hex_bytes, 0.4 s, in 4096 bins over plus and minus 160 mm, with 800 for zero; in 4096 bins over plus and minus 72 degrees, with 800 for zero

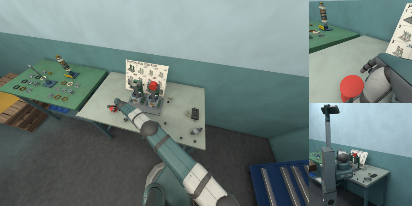R -367 783 509, -58 81 -4, -6 0 100, 52, tips 15 1 124, 15 92 125, 6 43 74. Base. Head 40 55. Camera 841, 0 82 57, 100 0 0

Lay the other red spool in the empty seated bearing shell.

7A88008CD8057FD7FA75C800800800800800800800800800800800800800800
